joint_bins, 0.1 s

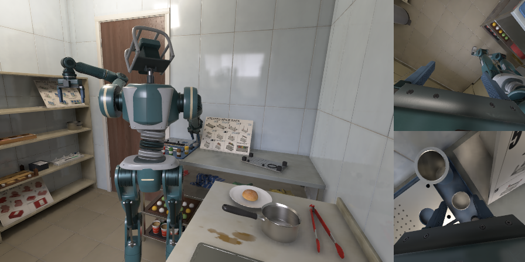R joints 54 8 -18 40 3 -80 52, 660 -299 68, 24 -25 -94, -72 -70 0, 61. L joints 110 0 58 122 55 104 48, 154 472 425, 0 0 -100, 0 -100 0, 110. Torso joints 480. Base. Camera -1039 -165 519, 97 -8 -22, -8 -100 3

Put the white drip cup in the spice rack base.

128 127 128 125 128 130 128 141 128 128 128 128 128 128 128 255 128 128 128 128
